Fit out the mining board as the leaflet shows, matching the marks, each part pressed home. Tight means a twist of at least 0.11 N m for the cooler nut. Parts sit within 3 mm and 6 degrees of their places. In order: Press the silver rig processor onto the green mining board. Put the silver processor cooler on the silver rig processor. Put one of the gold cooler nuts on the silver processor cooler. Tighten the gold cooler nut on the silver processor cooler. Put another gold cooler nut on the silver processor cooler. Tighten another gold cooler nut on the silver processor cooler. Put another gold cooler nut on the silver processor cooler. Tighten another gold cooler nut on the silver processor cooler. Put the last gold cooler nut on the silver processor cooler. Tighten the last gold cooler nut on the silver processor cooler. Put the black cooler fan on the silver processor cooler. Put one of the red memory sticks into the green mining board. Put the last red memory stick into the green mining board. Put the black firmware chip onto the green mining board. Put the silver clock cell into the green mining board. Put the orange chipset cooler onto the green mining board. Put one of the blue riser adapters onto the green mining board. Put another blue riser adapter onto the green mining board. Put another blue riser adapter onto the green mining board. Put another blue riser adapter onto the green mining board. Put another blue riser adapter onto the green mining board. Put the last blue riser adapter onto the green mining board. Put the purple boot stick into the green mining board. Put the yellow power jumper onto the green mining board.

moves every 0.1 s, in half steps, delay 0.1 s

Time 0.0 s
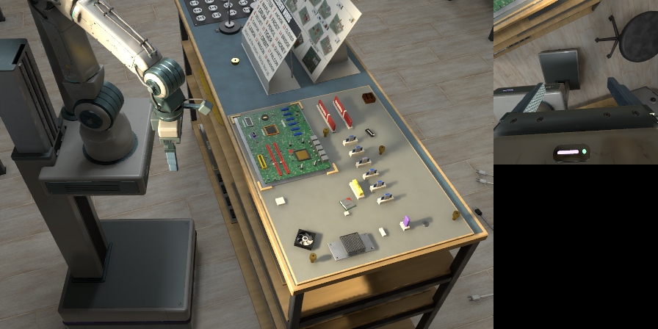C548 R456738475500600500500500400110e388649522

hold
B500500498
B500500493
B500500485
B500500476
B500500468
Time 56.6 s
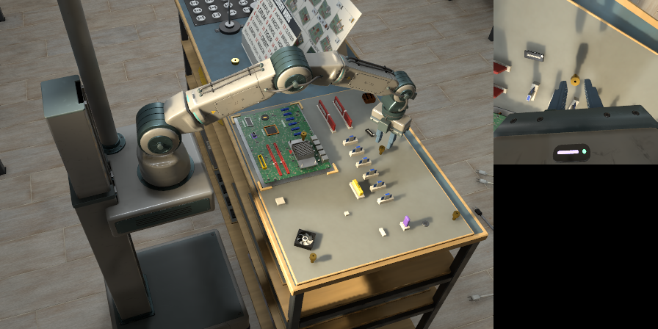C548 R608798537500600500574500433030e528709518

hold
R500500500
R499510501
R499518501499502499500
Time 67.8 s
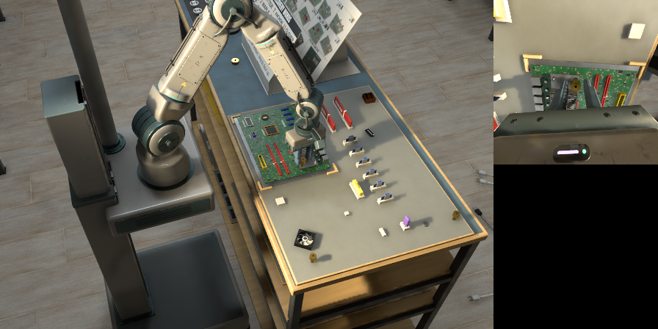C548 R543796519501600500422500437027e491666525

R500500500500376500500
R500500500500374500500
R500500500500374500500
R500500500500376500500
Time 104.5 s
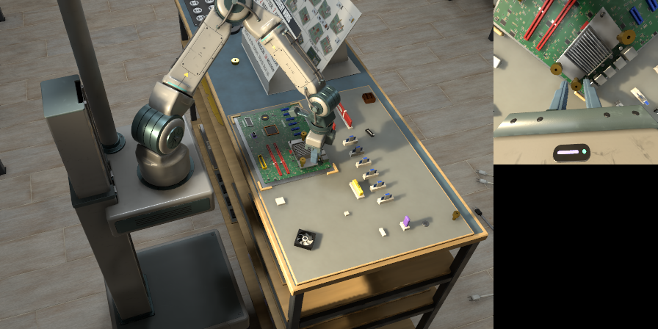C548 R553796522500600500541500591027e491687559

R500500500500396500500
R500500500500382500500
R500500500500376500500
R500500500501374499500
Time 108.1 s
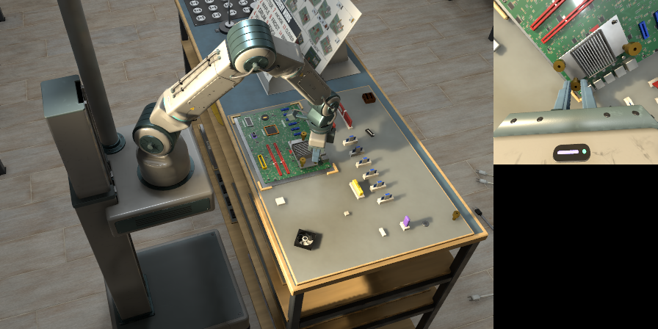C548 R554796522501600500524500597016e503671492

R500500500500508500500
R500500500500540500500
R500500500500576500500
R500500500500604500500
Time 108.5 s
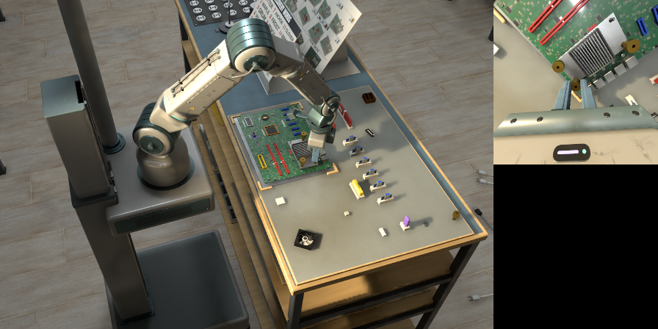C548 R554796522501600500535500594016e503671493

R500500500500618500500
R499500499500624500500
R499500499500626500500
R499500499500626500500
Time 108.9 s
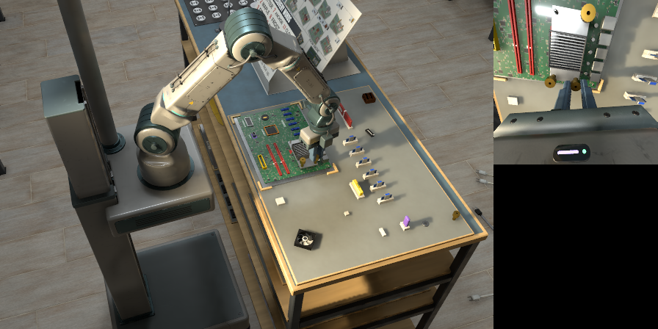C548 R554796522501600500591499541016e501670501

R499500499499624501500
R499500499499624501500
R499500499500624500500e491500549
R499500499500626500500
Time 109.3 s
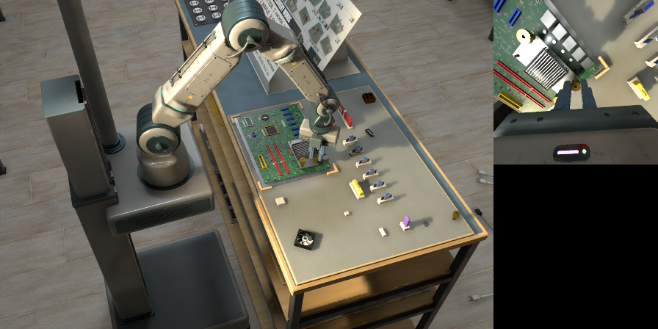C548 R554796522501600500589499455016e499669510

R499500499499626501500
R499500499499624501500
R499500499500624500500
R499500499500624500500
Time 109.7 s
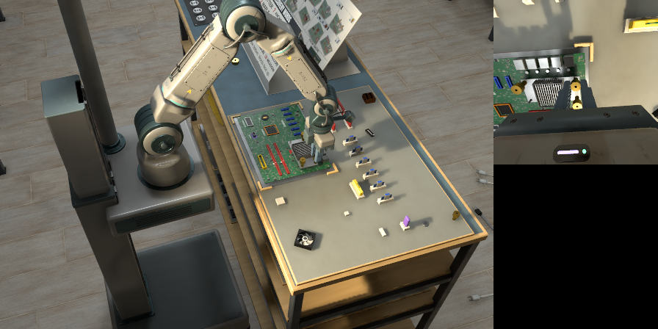C548 R554796522501600500521500402016e498669519

R499500499500624500500
R499500499500626500500
R499500499500626500500
R499500499500624500500
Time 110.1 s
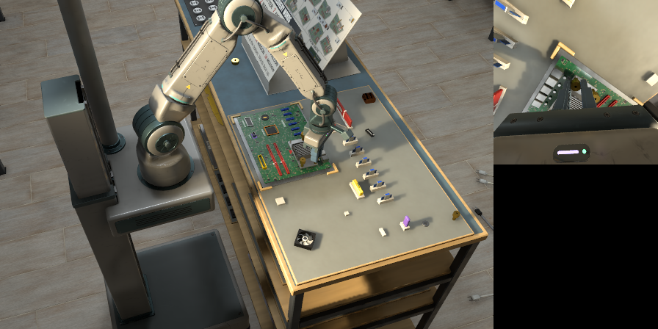C548 R554796522501600500437501422016e496671528

R499500499499622501500
R499500499499616501500
R499500499500604500500
R499500499500576500500
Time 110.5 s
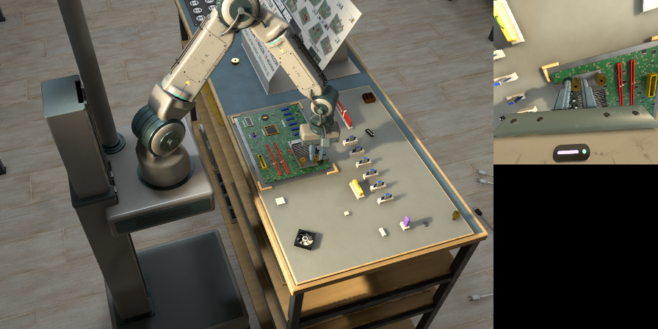C548 R554796522501600500400501497016e494674537

R499500499500548500500
R499500499500534500500
R500500500500530500500
R500500500499530501500
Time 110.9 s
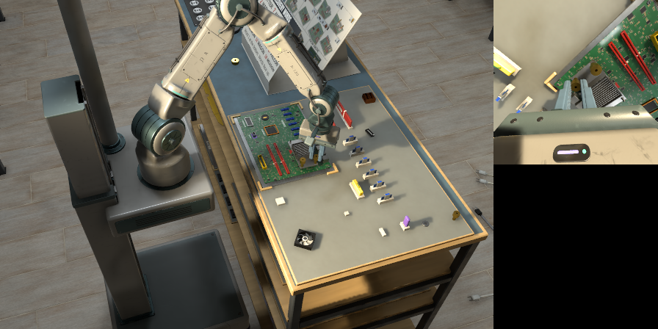C548 R554796522501600500408501539016e494675541

R500500500499530501500
R500500500500530500500
R500500500500530500500
R500500500500530500500e498510518
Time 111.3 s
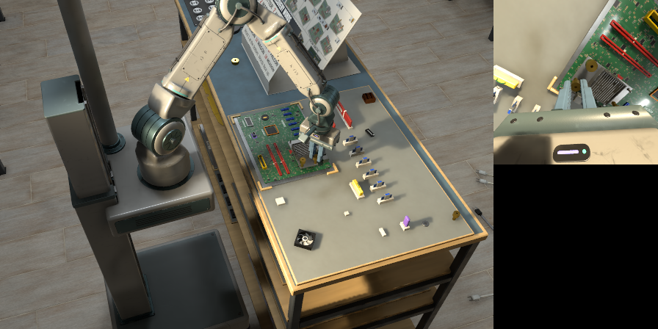C548 R554796522500600500418500558016e493677544

R500500500500530500500
R500500500500532500500
R500500500500530500500
R500500500500524500500
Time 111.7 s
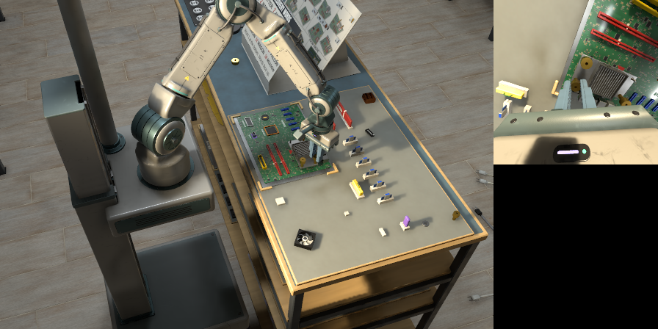C548 R553796522500600500433500574016e493678547

R500500500500516500500
R500500500500496500500
hold
hold
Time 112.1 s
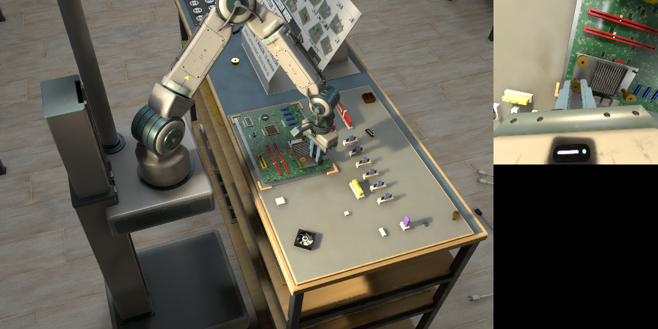C548 R553796522500600500440500580016e493679548

hold
hold
R500500500500500500512
hold
hold
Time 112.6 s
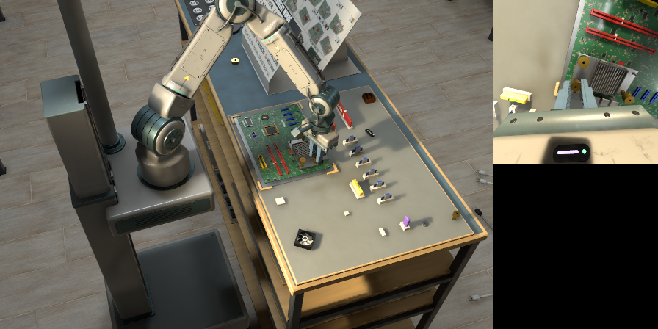C548 R553796522500600500438500579028e493679548

hold
R501494499500498500500
R503476497499494501500
R516462491497488503500
R546462474494474505500
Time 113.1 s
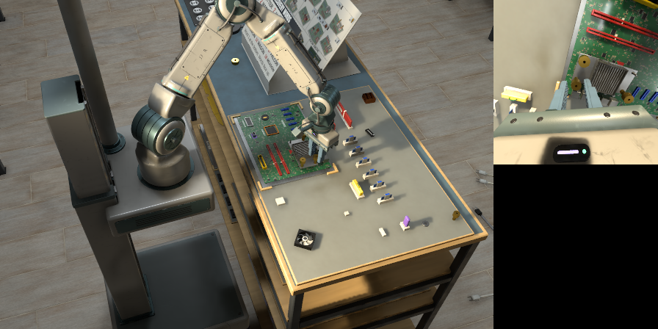C548 R554793522500600499436500577028e492678547

R583474454491458508500
R607488439488442511500
R619496431484432512500
R623500430481424509500
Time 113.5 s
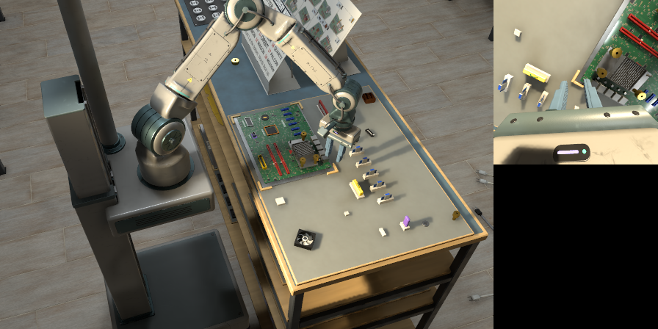C548 R568788514496600493418501557028e501683544

R626500430479418506500
R628500429476414503500
R629500430475412499500
R632498431475412493500
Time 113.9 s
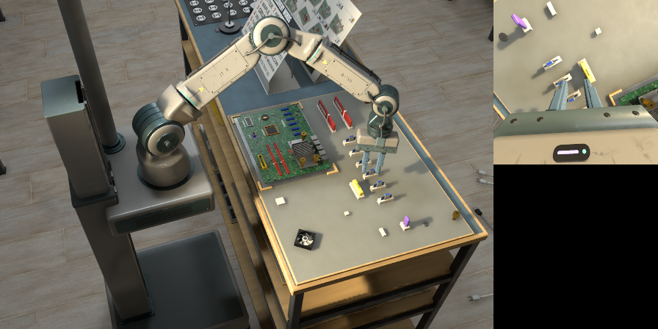C548 R597788498501596473400500496028e519700533

R634498434476412489500
R636496435478414488500
R636498438481418485500
R633500441485424484500
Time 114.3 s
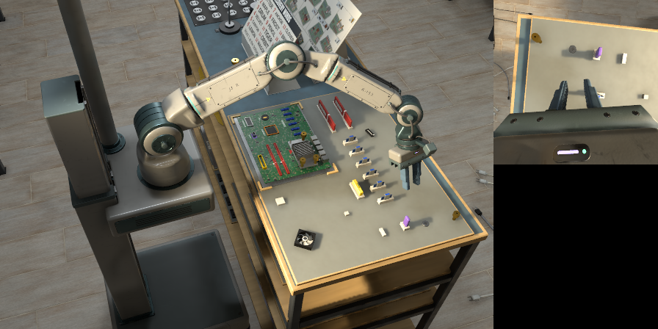C548 R621788486522591465416499445028e526708524

R623508447488434484500
R601524456492446486500
R573538471495460488500
R543540485498474491500
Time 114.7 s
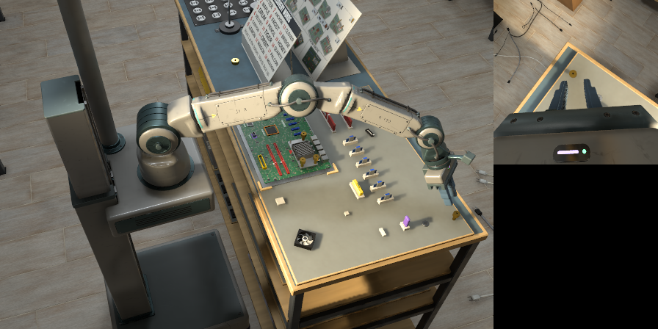C548 R645790475545585473450499413028e534722505

R520534498499486493500
R507518502
R501506501500498497500
hold
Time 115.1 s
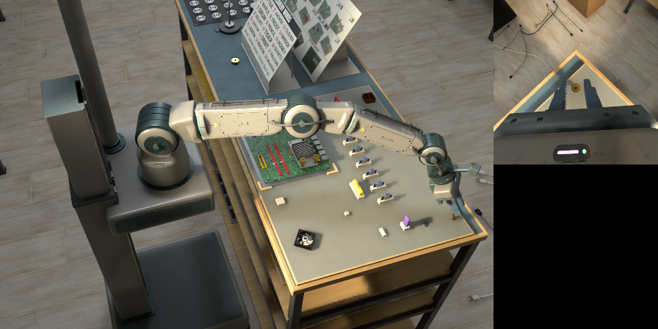C548 R651796473552583477461499408028e535731499

hold
R500508503500500500503
R500518503
R499524501
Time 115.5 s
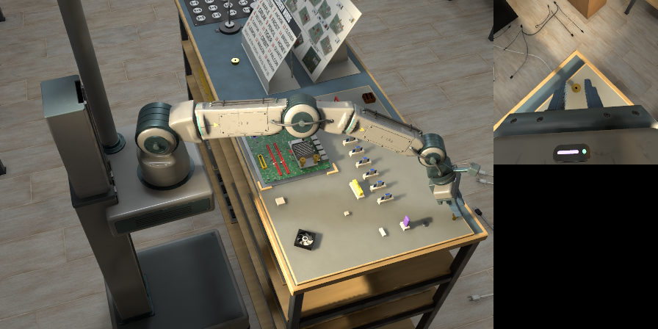C548 R651797473552582478462499408031e535731499

R499520501
R499516501
R500510500
R500506500
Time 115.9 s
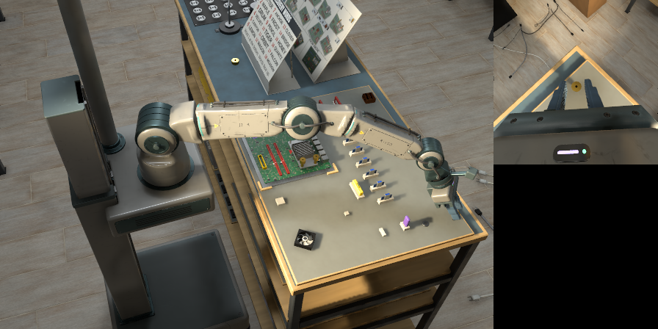C548 R651801473552582478462499408031e536733500

hold
R500500500
hold
R500500500503500500481
R500500500
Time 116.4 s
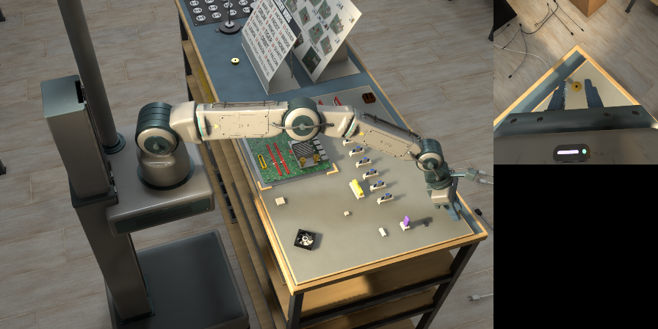C548 R651802473552582478462499408031e536734499

R500500500500500500500
R500500500
hold
R500500500500500500494
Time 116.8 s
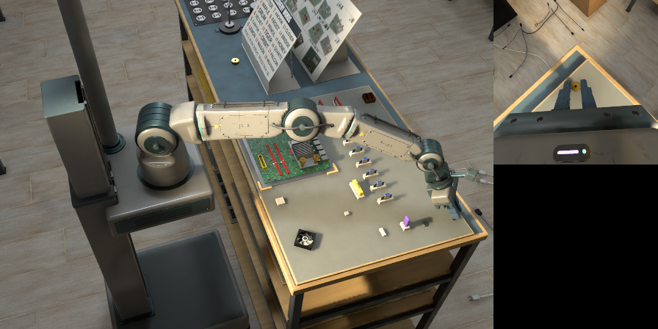C548 R651802473552582478462500408016e536734499

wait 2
R497480506
R489462518
R472458550
R453472581
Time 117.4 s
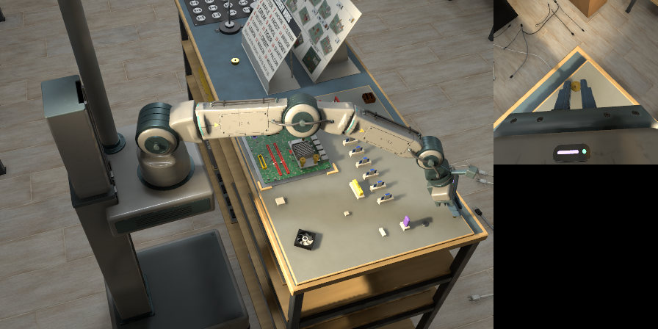C548 R650798474552582478462500408016e535729501

R437486606
R429494614e459424606
R427500619
R430500619
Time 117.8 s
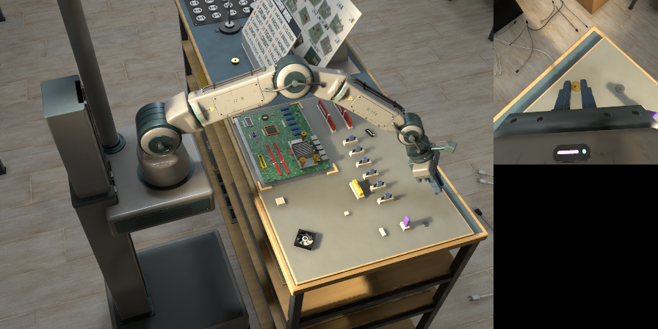C548 R639795494553582479462500407016e528711519

R430500619
R428500617
R430500616
R434502612
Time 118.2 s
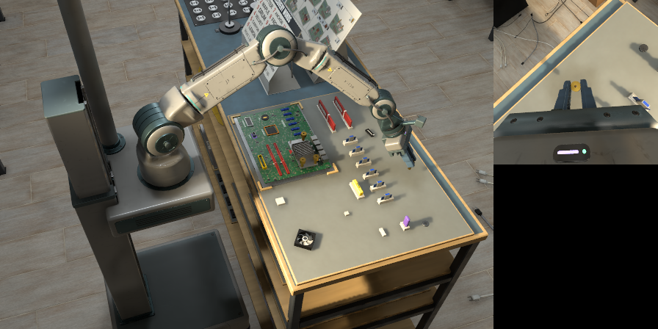C548 R624795518553582479462500408016e518702539

R444512592
R457524572
R477532540
R491534517
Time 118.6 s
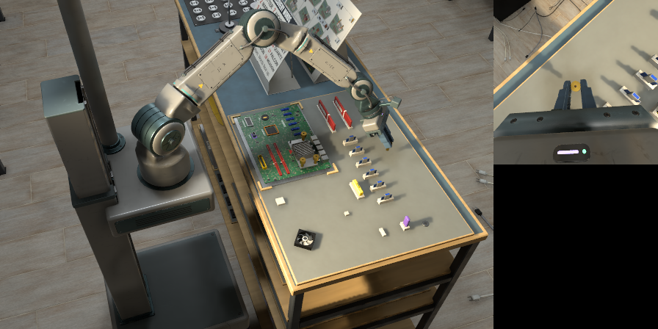C548 R612797538552582478462500408016e508701554

R499522501
hold
hold
R500500500
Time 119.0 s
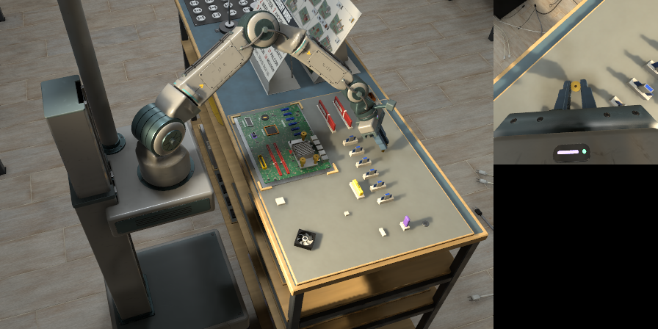C548 R611801540552582479462500408016e508703555

R500500500500500500512
hold
hold
hold
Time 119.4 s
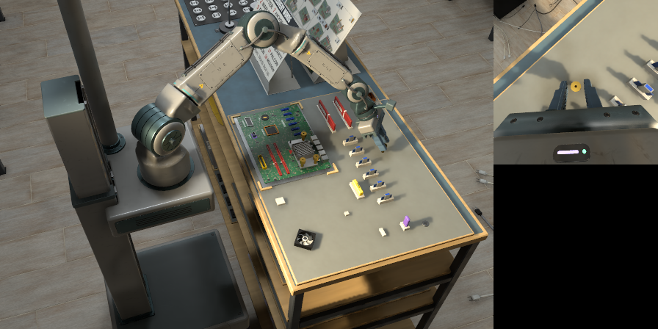C548 R611801540552582479462500408028e508703556

hold
hold
hold
hold
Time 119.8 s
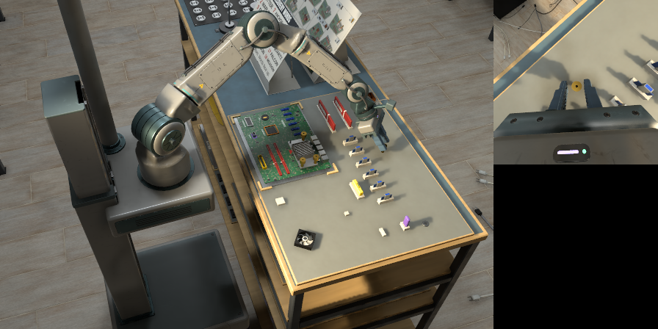C548 R611801540552582479462500408028e508703556

hold
hold
hold
hold
R500482500500500500503
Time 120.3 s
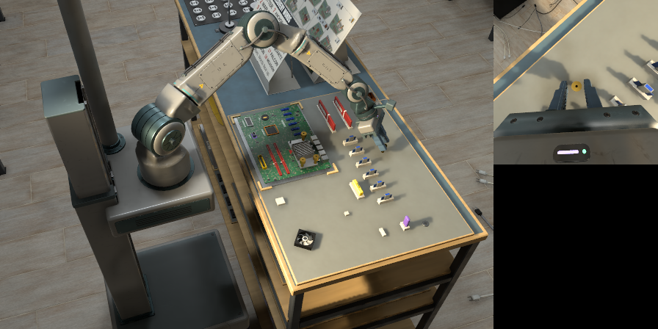C548 R611801540552582479462500408028e508703556

R500466500503500503500
R503458500507492513500
R504466499510482529500
R503484497514472547500
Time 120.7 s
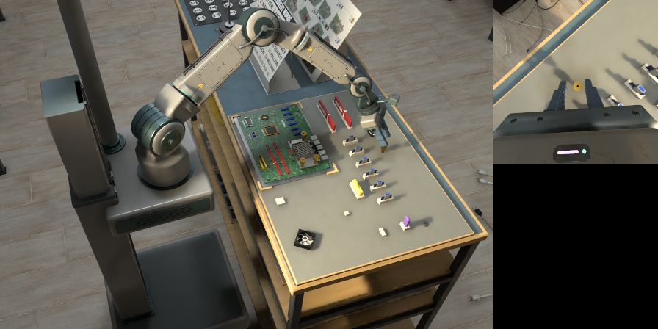C548 R611795540545588484467500406031e510697548

R501500499516466559500
R500508500515466557500
R496512498511470550500
R493512501507478534500
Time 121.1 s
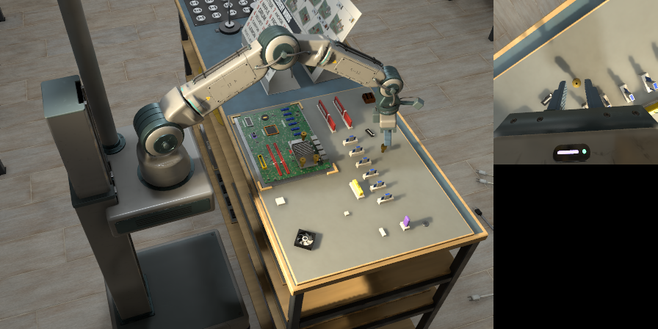C548 R611795540514599498487500401031e520702533

R494512500503488521500
R497508500501494510500
hold
hold
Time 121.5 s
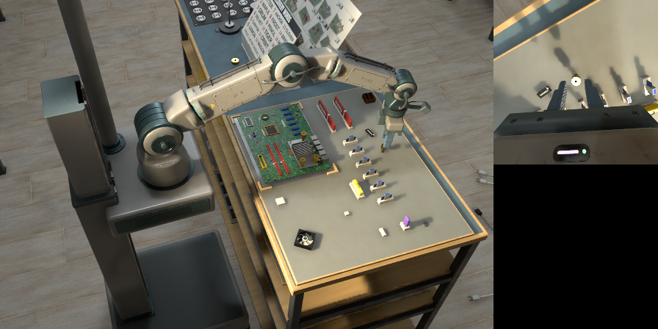C548 R610797540501600500495500400031e527712528

hold
R499510499
R499520499
R499524499
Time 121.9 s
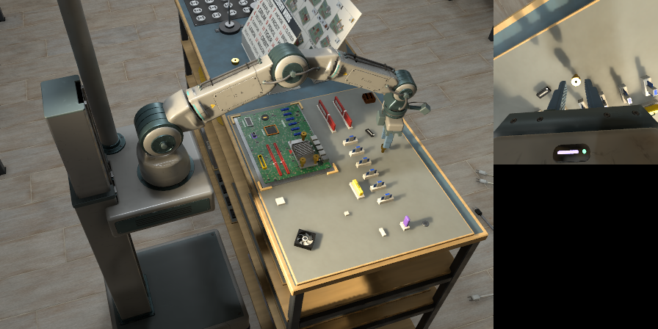C548 R610799540501600500495500400031e527713528

R500522500
R500516500
R500510500
R500504500
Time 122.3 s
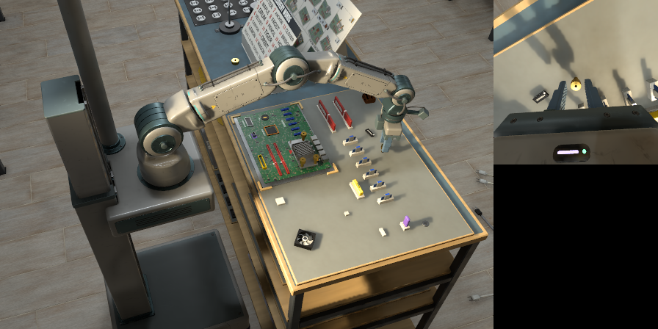C548 R610802540501600500495500400031e527715528

hold
hold
R500500500500500500481
hold
hold
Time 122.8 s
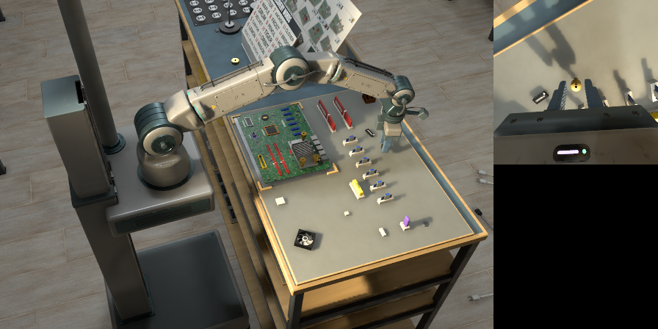C548 R610803540501600500495500400017e528715528

hold
hold
R500500500500500500493
R500500500500500500504
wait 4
R500476500
R497452500500496500500
R484426501500470500500
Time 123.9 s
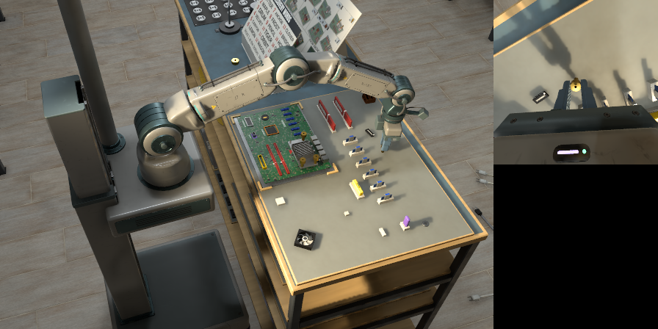C548 R610800540501600500496500400017e527712528

R466422501500438500500
R443434503500410500500
R425458504500396500500
R418480505499388501500e451416488
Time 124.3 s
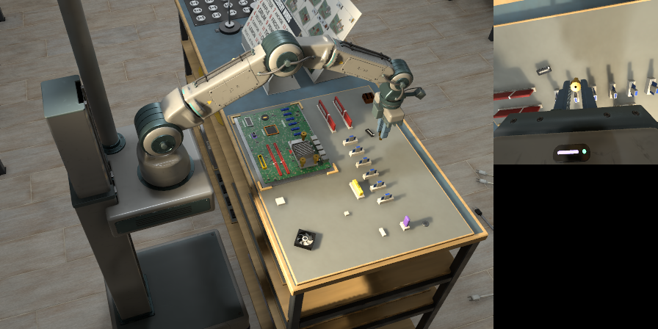C548 R604787540501600500533500406017e521699526

R418492505499386501500
R421498505499386501500
R425500504500386500500
R428498504500386500500
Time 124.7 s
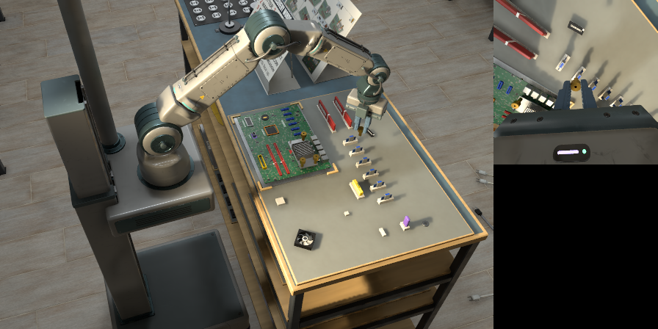C548 R587785541501600499591499458017e512684522

R429500505500386500500
R429500505500388500500
R429500503500388503500
R428498504500386503500
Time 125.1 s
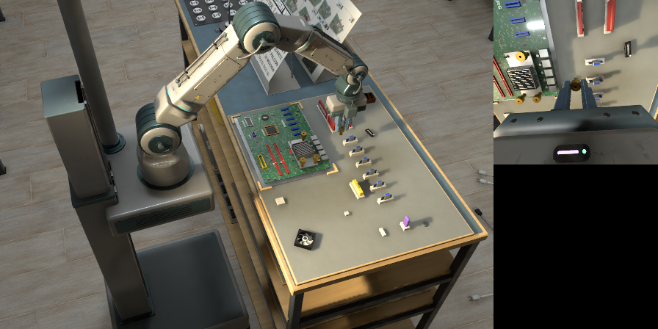C548 R572785542501600500593499537017e505675515

R428500504500386500500
R425500504500386500500
R421500505500388500500
R415498505501390501500
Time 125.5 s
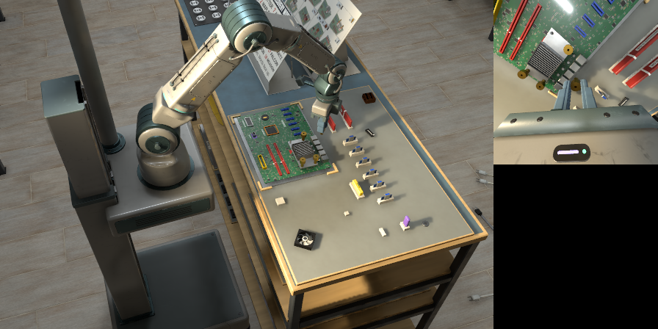C548 R557785543501600500537500593017e500669508

R415500505501394501500
R422512504500406500500e475482488
R436524504500424500500e493494490
R463532504500456500500e513510488
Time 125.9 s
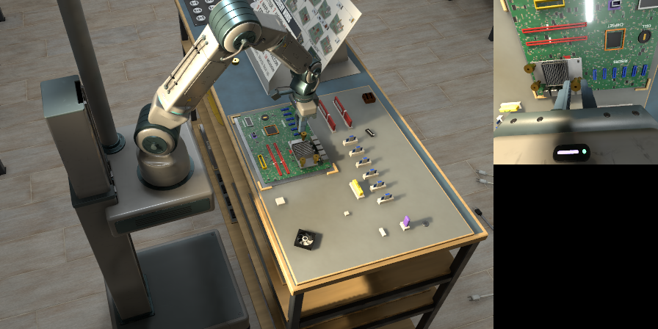C548 R540786543501600500465500594017e493664503

R486534499e524518491
R499524499
hold
R500498500500500500500
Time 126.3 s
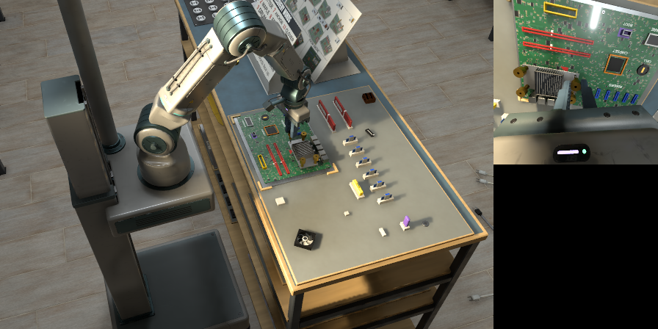C548 R535792544501600500447500585017e496666501

hold
hold
R501500501
R501504499497500500500
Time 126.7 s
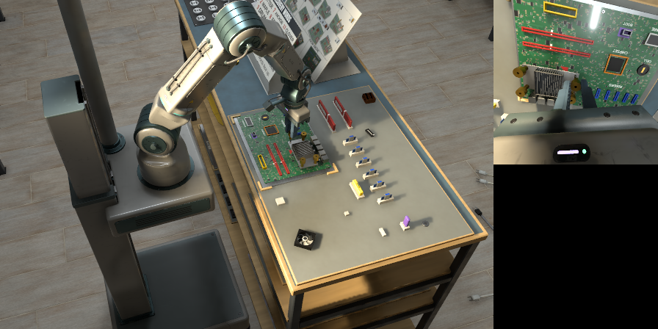C548 R535792544501600500447500585017e497666501

R501506499
R500508500
R500508500
R499510499
